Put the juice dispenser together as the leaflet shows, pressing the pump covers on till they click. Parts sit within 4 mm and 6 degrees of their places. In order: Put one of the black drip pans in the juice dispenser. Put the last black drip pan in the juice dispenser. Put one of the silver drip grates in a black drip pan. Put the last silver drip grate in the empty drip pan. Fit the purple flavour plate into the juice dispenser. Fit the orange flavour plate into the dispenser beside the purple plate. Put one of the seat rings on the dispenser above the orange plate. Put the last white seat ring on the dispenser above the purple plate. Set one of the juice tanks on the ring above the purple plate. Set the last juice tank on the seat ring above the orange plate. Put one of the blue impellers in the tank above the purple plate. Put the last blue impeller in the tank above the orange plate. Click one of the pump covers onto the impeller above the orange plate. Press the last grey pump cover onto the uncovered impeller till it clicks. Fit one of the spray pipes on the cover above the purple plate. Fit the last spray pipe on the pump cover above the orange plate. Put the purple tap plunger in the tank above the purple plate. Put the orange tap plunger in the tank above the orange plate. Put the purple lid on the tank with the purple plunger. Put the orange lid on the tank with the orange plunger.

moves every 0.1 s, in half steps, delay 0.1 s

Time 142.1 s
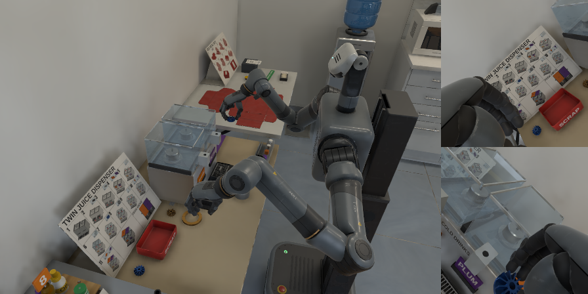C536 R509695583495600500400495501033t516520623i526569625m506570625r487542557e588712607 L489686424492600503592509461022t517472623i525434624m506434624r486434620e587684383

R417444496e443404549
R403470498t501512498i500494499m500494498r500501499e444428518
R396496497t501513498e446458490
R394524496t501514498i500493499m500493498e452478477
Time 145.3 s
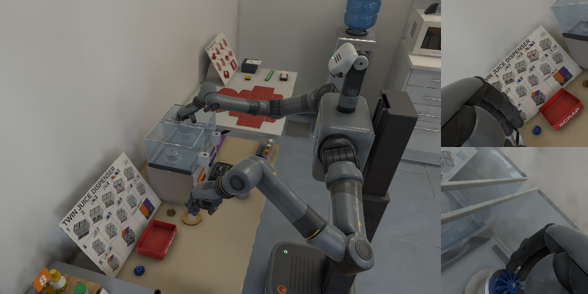C536 R458717583495600500400495502034t516519624i526569625m506570625r486543556e567699602 L489686424492600503592509461022t517472623i525434624m506434624r486434620e587684383

Rt500498500i500502500m500502500
Rt500498500i500503500m500502500
Rt500495500i501507500m500507500r500499502
Ri501508500m500507500r500499505
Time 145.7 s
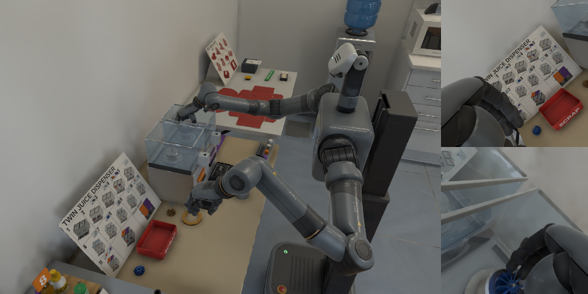C536 R458717583495600500400495502039t516517624i526572625m506572625r486543556e567699602 L489686424492600503592509461022t517472623i525434624m506434624r486434620e587684383

Rt501498500r500499505
Rr500499505
Rr500499505 Lt500501500i500499500
Rt500501500r500499504 Lt500507501i501491502m500496501r500502499
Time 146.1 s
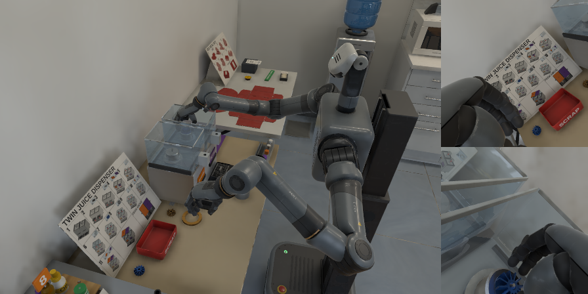C536 R458717583495600500400495502049t517514624i526579625m506579625r487541562e567699602 L489686424492600503592509461022t517472623i525434624m506434624r486434620e587684383

Rr500499503 Lt500521502i502478503m500483503r501516489
Lt500533500i503467500m500470502r502524472
Lt500532497i503471496m500467499r501522456
Rr500500501 Lt500521496m500476497r500508464
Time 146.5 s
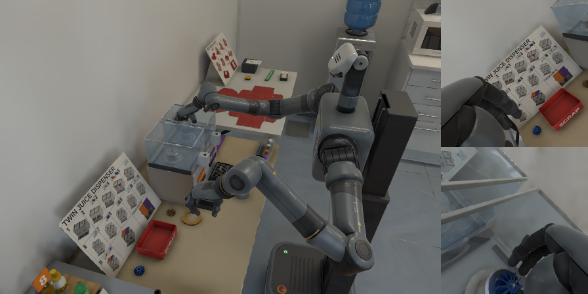C536 R458717583495600500400495502048t517514624i526579625m506579625r487540566e567699602 L489686424492600503592509461061t516492626i527411627m506417627r487451607e587684383

Lr500500479
Lr500501492
Lr500501495
R500496500 L498502500t500491502i500501500m500503500
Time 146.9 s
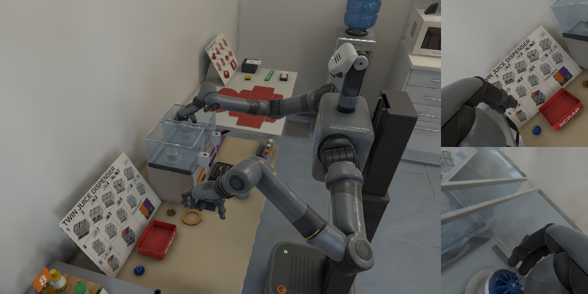C536 R458717583495600500400495502048t517514624i526579625m506579625r487540567e567699602 L489686424492600503592509461096t516512622i529398625m506393624r487460570e587684383

R500484500 L490516498t500485502i499506500m500509500r500499498
R500468502 L479532493t500483501i499509499m500513500
R505450503 L464550491t500487500i499507499m500512500
R511432506 L454564489500498500500t500489500i499508499m500512500
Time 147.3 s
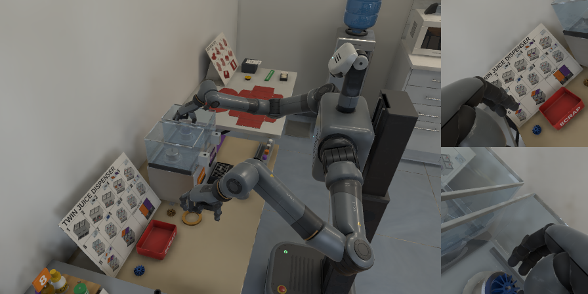C536 R458712583495600500400495502048t517514624i526579625m506579625r487540567e566697602 L485691423492600503592509461074t516497624i528408625m506404624r487460567e586685383

R522420515500502500500 L446574488i499511500m500512500
R536416523 L440578489t501490500i500502500m500502500
R550422535500502502500 L436574489500498500500t501479497i500506500m500506499r500500498
R561434544 L432572492500496500500t500501500i500503500m500504500r500500499
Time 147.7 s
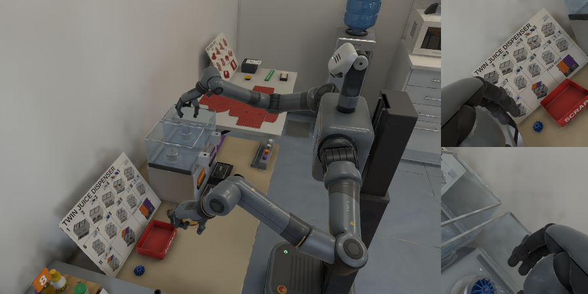C536 R464694587494600500400494503048t517514624i527579625m506579625r487540567e567692607 L473707420493600504592508462054t517485624i527415625m506414624r487460567e580685384

R568456553 L428570494498496502500t500492499i499509499m500509499r500500499
R576476560 L426570495498496502500t500510501i500501500m500501501r500500501
R580496563498502500500e569514542 L427570497500496500500
R580508563 L429570500500496500500
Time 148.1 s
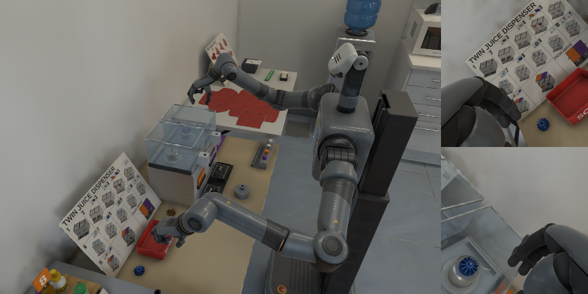C536 R479686599493600500400493504048t517514624i527579625m506579625r487540567e579694616 L457723419493600503593507464045t517481623i526421625m506420624r487460566e567688389

R582516563 L430572504500496500500t500504500
R584518560 L428572509498496502500
R585518556 L429574513498494502500
R587514554 L434576516500494500500
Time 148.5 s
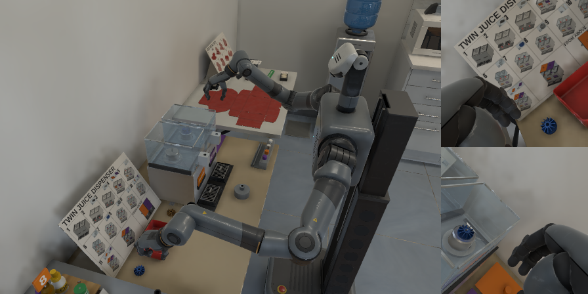C536 R495688611492600499400492504048t517514624i527579625m506579625r487540567e592698621 L443737419494600502594506466052t517487623i527419625m506419625r487460567e557693397

R591508551 L439578523500494500500
R590504549500500500500 L446576530498494500500
R592498547 L457572535498496500500
R591492543500502500500 L467564535498496500500
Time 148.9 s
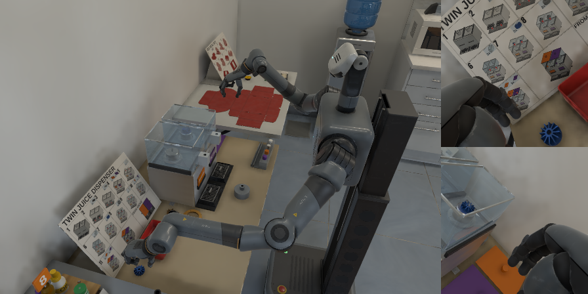C536 R517690623492600500400492504048t517514624i527579625m506579625r487540567e614704622 L429756425495600502596505471052t517487623i527419625m506419625r487460567e541699415

R585488538 L478550530
R574486534 L485536522
R556488526e536500499 L492518511
R539492518e535490505 L499506504
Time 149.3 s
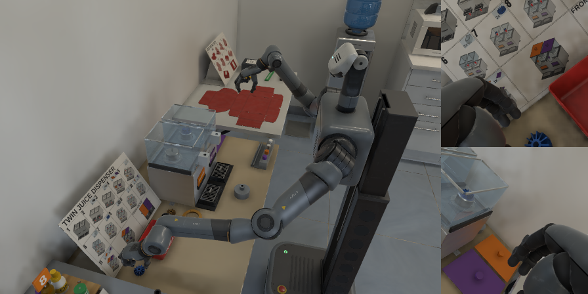C536 R533687630491600500401491505048t517514624i527579625m506579625r487540567e621706620 L425766430495600501596505472052t517487623i527419625m506419625r487460567e537700422

R522496509e525490506
hold
hold
hold
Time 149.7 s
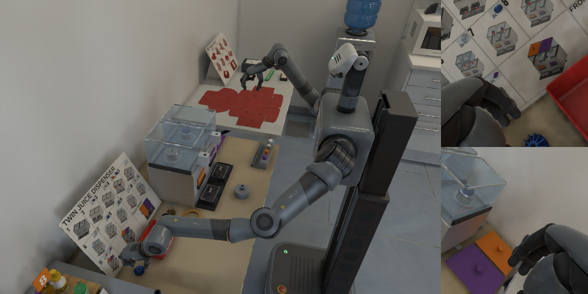C536 R538686633492600500400492505048t517514624i527579625m506579625r487540567e626705621 L425766431495600501596505472052t517487623i527419625m506419625r487460567e536701423

hold
L500512500
L500526500502500500500
L500534502
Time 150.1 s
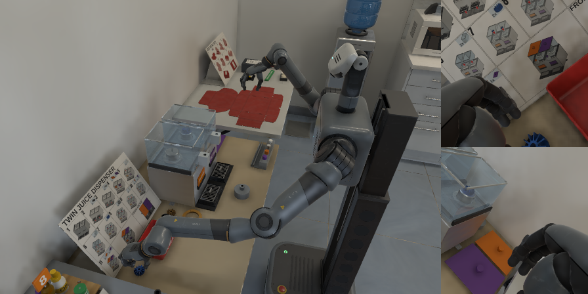C536 R538686633492600500400492505048t517514624i527579625m506579625r487540567e626705621 L425768431495600501596505472052t517487623i527419625m506419625r487460567e536701425

L500534500t500497500i500503500m500503500
L500530500t500491500i499508500m500509500
L500522500t500488500i499512500m500512500
L500514500t500489500i499512500m500513500
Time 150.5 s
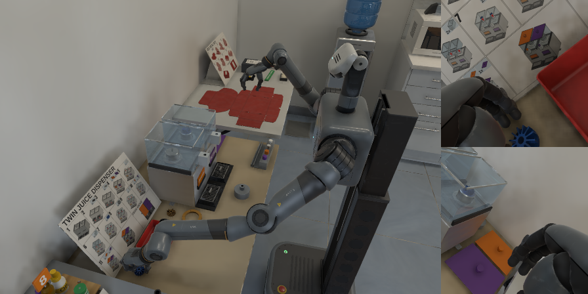C536 R538686633492600500400492505048t517514624i527579625m506579625r487540567e626705621 L424775431495600502596505472041t517482624i526424625m506424625r487460567e533701429

L500504500t500491500i499506500m500506500
Lt500499499i500502499m500501499
Lt501493498i500504498m500502498r500500498
L502502498t501488497i499507498m500505497r500500497
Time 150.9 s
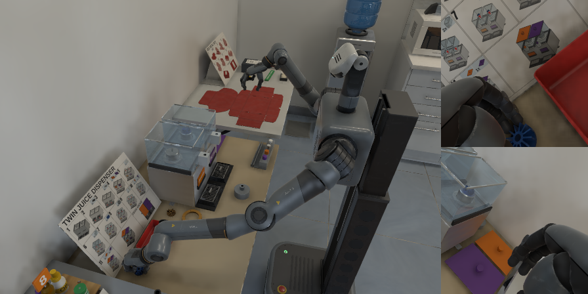C536 R538686633492600500400492505048t517514624i527579625m506579625r487540567e626705621 L424776431495600502596505472034t516480624i526429625m506430626r487460567e533701430

L502488498t501487498m500506498
L500472498t501487498i499508499r500500497
L500466500r500500497
L500470500t501489498i499507499m500505499r500500497
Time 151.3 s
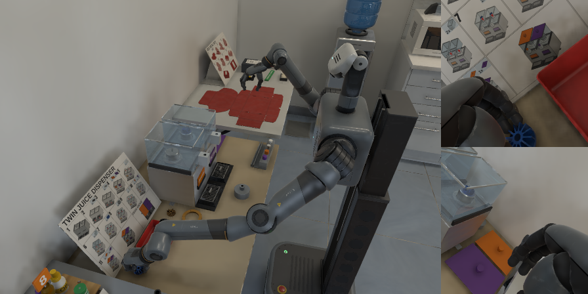C536 R538686633492600500400492505048t517514624i527579625m506579625r487540567e626705621 L424773431495600502596505472033t517479623i526429625m506430624r487460563e534701427

L500480500t501491499i500505499m500504499r500500497
hold
Lr500499497
hold
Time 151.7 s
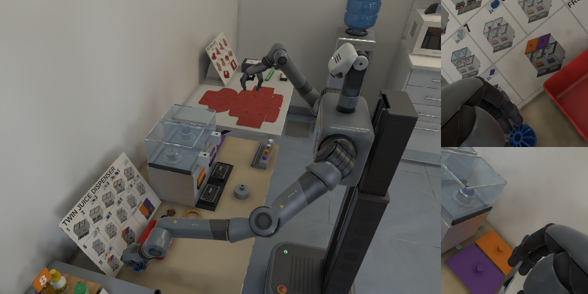C536 R538686633492600500400492505048t517514624i527579625m506579625r487540567e626705621 L424769431495600502596505472033t516480624i526430625m506430625r487460560e536701424

L500496502
L501482510500502500500r500499499
L501464520500506500500
L501442532500508500500
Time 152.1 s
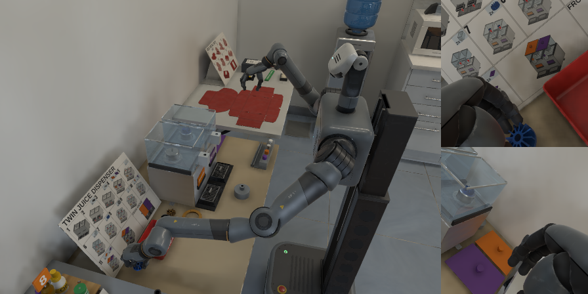C536 R538686633492600500400492505048t517514624i527579625m506579625r487540567e626705621 L425766432495600502596505471033t516480624i526430625m506430625r487458557e537701423

L504426542502510500500
L507416549502510500500e504482475
L508414555502510500500t502489498i500506499r500499499e499478480
L510414557500510498500t502488498i499507499m500505499
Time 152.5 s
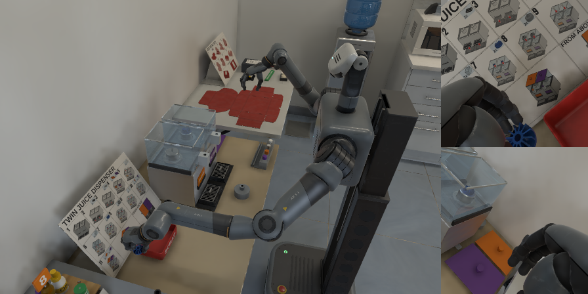C536 R538686633492600500400492505048t517514624i527579625m506579625r487540567e626704621 L425750442495600503593505464033t517480624i526430625m506430625r487458557e538698418

L510416557500508498500t502486497i499507498
L513416561502506500500
L513416563502506500500t501487497m500505498
L516418564500506500500t501489498
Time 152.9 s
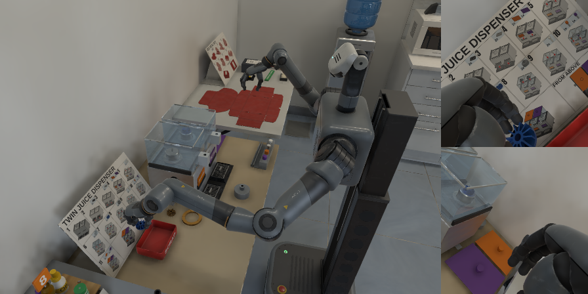C536 R538686633492600500400492505048t517514624i527579625m506579625r487540567e626705621 L428731455496600503591505459033t517479623i526429625m506430625r486457556e536694417

L516424566500506498500t501487497
L517426570t501488498
L517428574502504500500t501490498i500506499m500504499
L517430576502506500500
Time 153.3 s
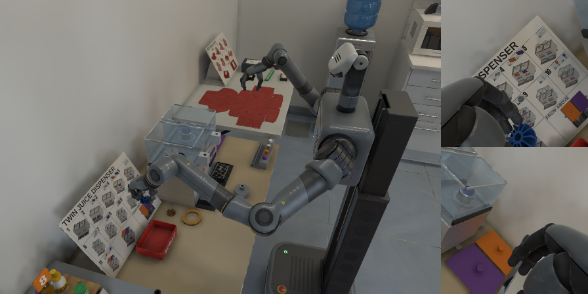C536 R538686633492600500400492505048t517514624i527579625m506579625r487540567e626704621 L432714471496600503590505456033t517479623i526429625m506431624r486457556e532690420

L517434576500506500500t500491498m500503499
L516438581500506500500
L515440585500506500500
L513444587502508498500t501491499
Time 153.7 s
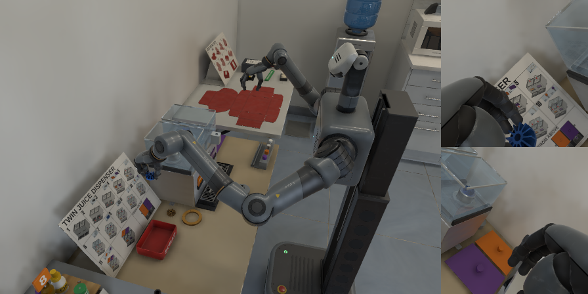C536 R538686633492600500400492505048t517514624i527579625m506579625r487540567e626704621 L435701486496600504588505452033t517479623i526429625m506430625r486457556e527687426

L513448589502510498500
L514454591500510500500
L514462593500510500500
L512468597502510500500
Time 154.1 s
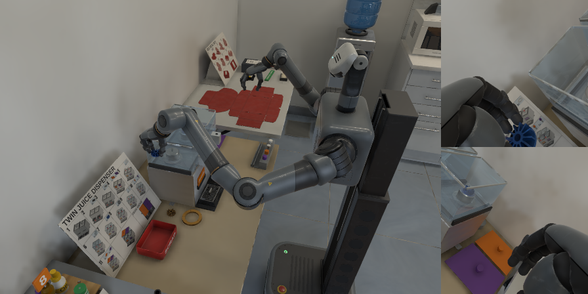C536 R538686633492600500400492505048t517514624i527579625m506579625r487540567e626704621 L438690506498600504584504447033t517480623i526430625m506430624r486457556e521681438

L513478599502512500500
L517500599502514500500e490482556
L520522594502514500500
L519552574502512500500
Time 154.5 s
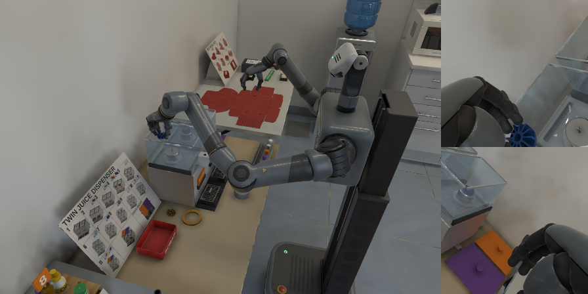C536 R538686633492600500400492505048t517514624i527579625m506579625r487540567e626705621 L442686530499600506578504438033t517480623i526430625m506430624r486457556e518676454

L518576554500512500500t501489498m500504499
L513586534500512500500t501488498i500507499m500505499
L509578521502510500500
L506562513502508500500t501490498i500506499m500504499
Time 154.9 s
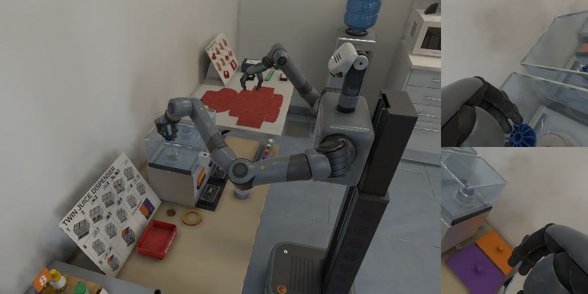C536 R538686633492600500400492505048t517514624i527579625m506579625r487540567e626705621 L445703541500600506572504431033t517479623i526430625m506430625r486457556e520683458

L503542510502508500500m500503499
L501520504
L500506500
hold
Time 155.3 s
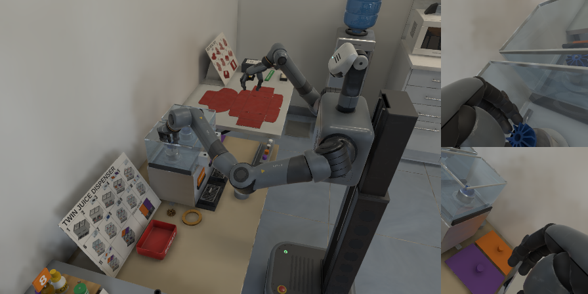C536 R538686633492600500400492505048t517514624i527579625m506579625r487540567e626705621 L446710543500600507569505428033t517479623i526430625m506430625r486457556e521686458

hold
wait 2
L500508500498500502500
L500516500
L500516500
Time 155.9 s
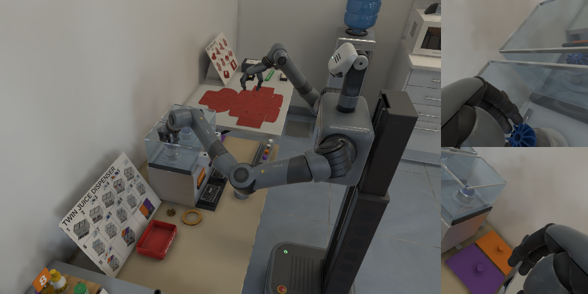C536 R538686633492600500400492505048t517514624i527579625m506579625r487540567e626705621 L446712543500600506569505428033t517479623i526430625m506430625r486457556e521687458

L500512500
L500512500
L500514500
L500518500
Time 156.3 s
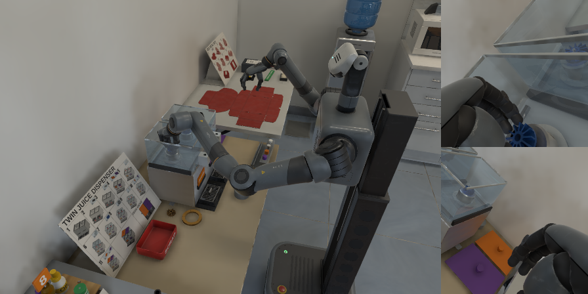C536 R538686633492600500400492505048t517514624i527579625m506579625r487540567e626705621 L446715543499600506569505428033t517479623i526430625m506430625r486457556e522688458

L500518500
hold
hold
Lt501492499i500504499
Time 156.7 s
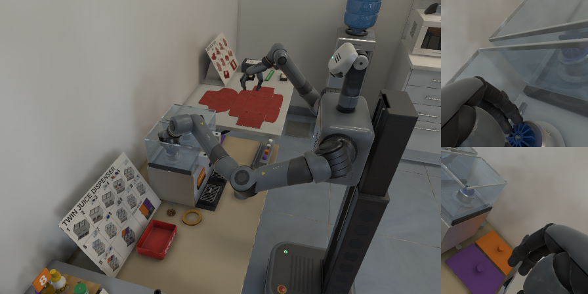C536 R538686633492600500400492505048t517514624i527579625m506579625r487540567e626705621 L446717543499600506569505428034t517480623i526429625m506430625r486457556e522689458

Lt500498500i500501500m500501500
Lt500501500i500499500m500499500
Lt500501500i500499500
Lt500502500i500498500m500498500
L500500500t500502500i500498500m500497500
Lt500506500i501493500m500493500r500501502
Lt500507500m500493500r500502506
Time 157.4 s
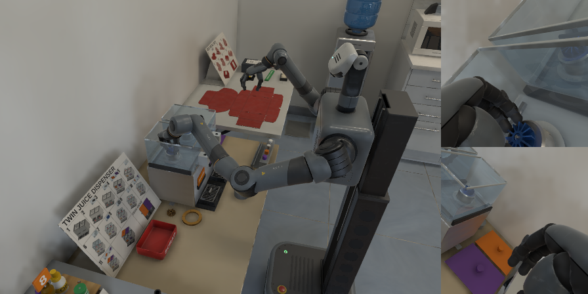C536 R538686633492600500400492505048t517514624i527579625m506579625r487540567e626705621 L446717543500600506569505428039t516482623i526427625m506427625r486457556e522689458

Lt500504500r500503506
Lt500499500r500502506
L500488500r500501505
L500470500t500497500i500502500m500501500r500500504
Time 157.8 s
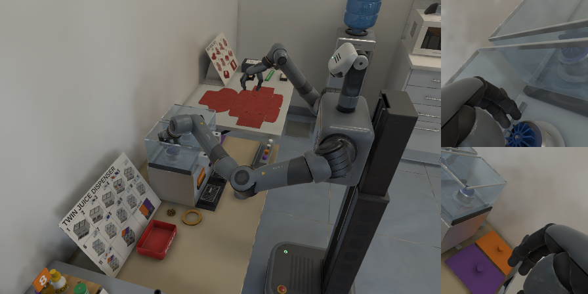C536 R538686633492600500400492505048t517514624i527579625m506579625r487540567e626705621 L446717543500600506569505428050t516487623i526421625m506421625r487460562e522689458

L504450497t500496500m500502500
L510434497t500499500i500501500m500501500
L527422492498498500500
L550420482498494500500i500501500e493484467
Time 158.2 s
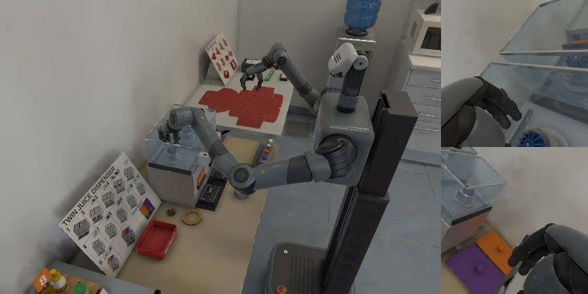C536 R538686633492600500400492505048t517514624i527579625m506579625r487540567e626705621 L447705543499600506570505428045t517484623i526422625m506422625r487460566e520684457

L570426480500494500500m500501500
L582436478500494500500
L590450483498494498500t500499500
L597462486498496498500
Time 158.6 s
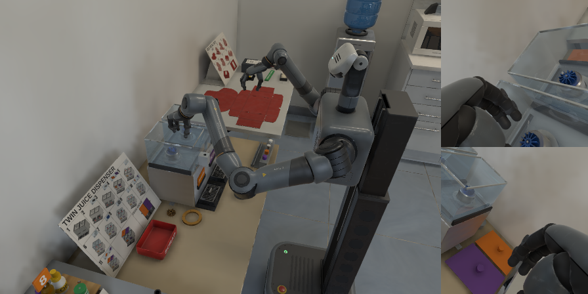C536 R538686633492600500400492505048t517514624i527579625m506579625r487540567e626705621 L460691539498600506572505431045t516484623i526423625m506423625r487460566e520684450

L601480489498496498500
L602498493
L600522493500498498500
L592546490500498498500
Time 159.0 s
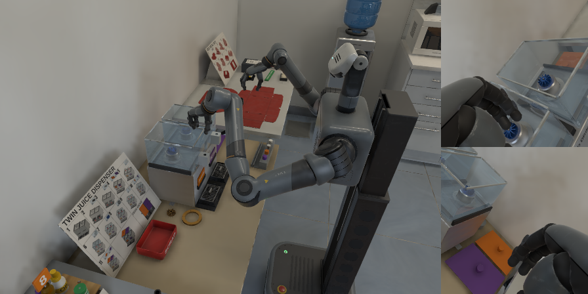C536 R538686633492600500400492505048t517514624i527579625m506579625r487540567e626705621 L485686536498600505575505434044t517483623i526423625m506423625r487460566e523690443

L577570491498498498500
L561584489498498498500
L549592489500496498500
L543598490500496500500
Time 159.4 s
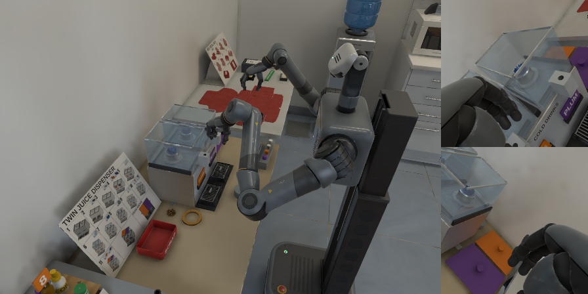C536 R538686633492600500400492505048t517514624i527579625m506579625r487540567e626705621 L501702534498600505576504435044t517483623i526423625m506423625r487460566e531701436

L539600490500496500500
L537600492500496500500
L536598495498494500500e541532474
L536598499498494500500e538530480
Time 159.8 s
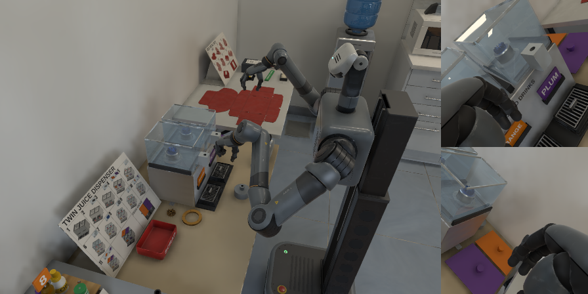C536 R538686633492600500400492505048t517514624i527579625m506579625r487540567e626705621 L508721532498600505578505438044t517483623i526423625m506423625r487460566e539708431

L541598502498492500500e539534490
L544596508500490500500e540536500
L544586512500490500500
L545576516498490500500
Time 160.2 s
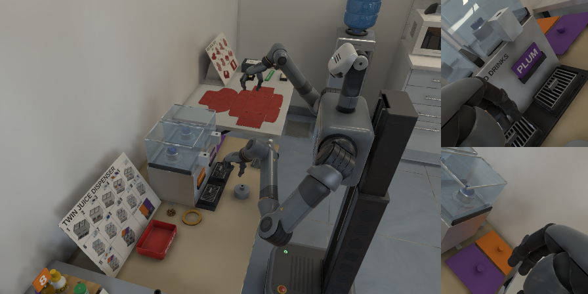C536 R538686633492600500400492505048t517514624i527579625m506579625r487540567e626705621 L517743533497600503582504443044t517483623i526423625m506423625r487460566e547716429

L539560514498492500500
L528540512500494500500
L517522508500496500500
hold
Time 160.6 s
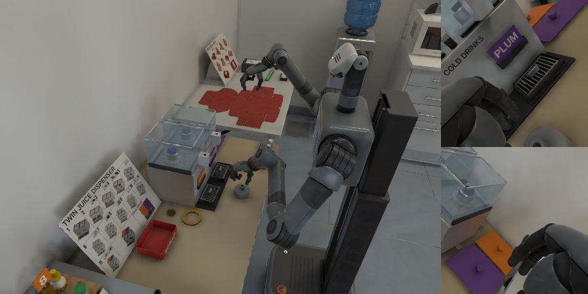C536 R538686633492600500400492505048t517514624i527579625m506579625r487540567e626705621 L526756536497600502585504448044t517483623i526423625m506423625r487460566e554722432

hold
hold
hold
L500512500
L498526500t500498500i500504500m500503500
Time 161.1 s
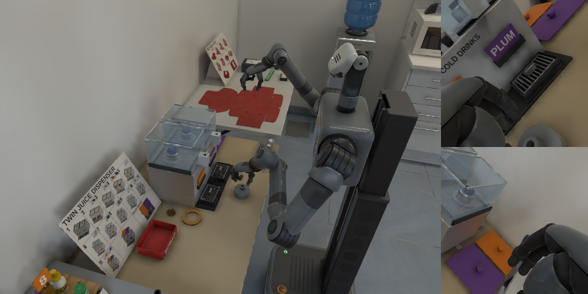C536 R538686633492600500400492505048t517514624i527579625m506579625r487540567e626705621 L526758536497600502586504448044t517483623i526423625m506423625r487460566e554722432

L500532500t500492500i499509500m500509500
L500534500t500489500i499513500m500512500
L500530500t500489500i499512500m500512500
L500522498t500491500i499507500m500506500e499498496
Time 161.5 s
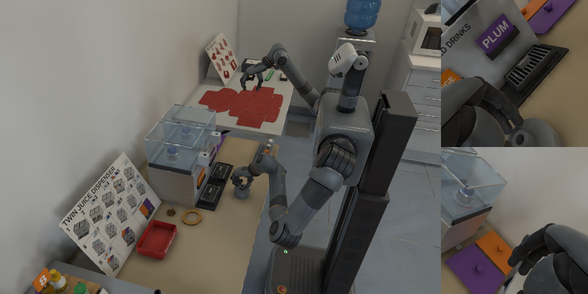C536 R538686633492600500400492505048t517514624i527579625m506579625r487540567e626705621 L526765536497600502586504448022t517473624i525436625m506435625r487460566e556723432

L500512500t501500500m500504500
L500506498500500498500t501496498i500505498m500502498r500500499
Lt502487496i499509497m500506497r500500497
Lt501484495i499509497m500506497
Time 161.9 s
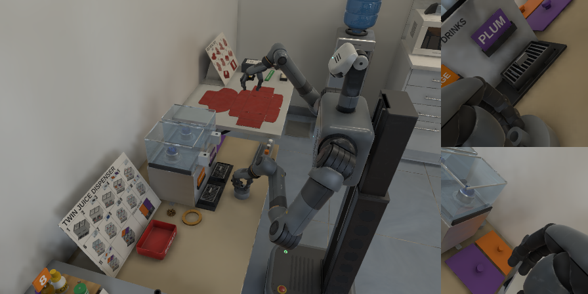C536 R538686633492600500400492505048t517514624i527579625m506579625r487540567e626705621 L526767536498600502586503448016t517471623i525439625m506439623r487460565e556723432

L500500500m500505498r500500497
Lt502484495i499510497m500506498r500500497
L500496500r500500497
L498484500r500500497
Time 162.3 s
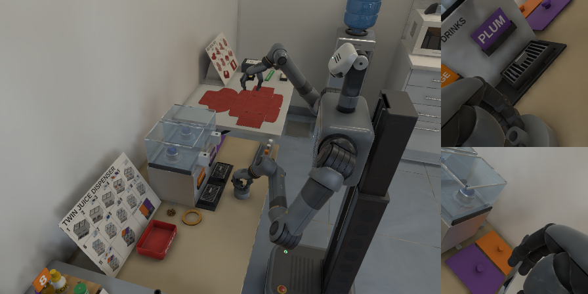C536 R538686633492600500400492505048t517514624i527579625m506579625r487540567e626705621 L526767536498600502586503448015t516470623i525439625m506440624r487460562e556723432

L498470500
L500464500r500499497
L500468500
L500482500t502483495i499511496m500507497
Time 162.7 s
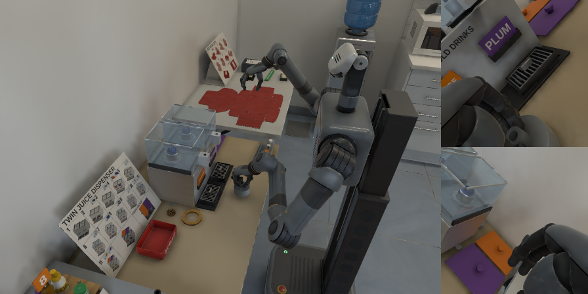C536 R538686633492600500400492505048t517514624i527579625m506579625r487540567e626705621 L526760536498600502586503448014t516470623i525439625m506439624r487459558e555722432

Lt503481494i499512496m500508497r500499499
Lt503478493i499514495m500509496
Lt503477492m500510496r500499499
L500496500r500499499
L493482493
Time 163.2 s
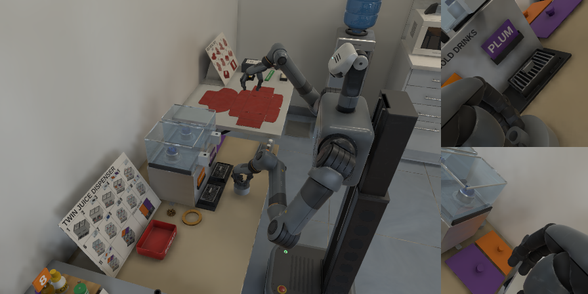C536 R538686633492600500400492505048t517514624i527579625m506579625r487540567e626705621 L526759536498600502586503448014t516470623i525439625m506440624r487458557e554722432

L482464487
L470442478e477478483
L464424475t503479493m500509496
L460410478
